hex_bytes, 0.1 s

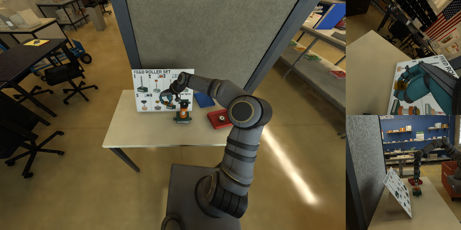R -42 518 493, 0 100 0, -93 0 37, 21, tips 13 23 104, 20 55 105, 5 57 105. Base. Camera 1510, 0 79 61, 100 0 0

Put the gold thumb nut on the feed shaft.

7DE78E7C87F67FA72DEDE800800800800800800800800800800800800
